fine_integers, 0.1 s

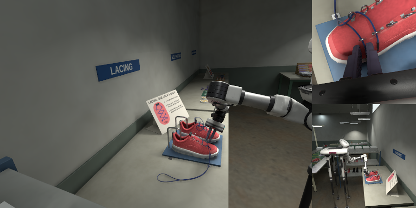R 642 -164 92, 33 62 -72, 95 -22 24, 11. Base. Camera 564 745 639, 40 -86 -32, -92 -39 -9
64179,-16356,9244,-20223,-17686,-10184,1064,0,0,0

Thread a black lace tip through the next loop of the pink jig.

64196,-16716,9394,-20602,-18082,-9516,1364,-9,-19,0
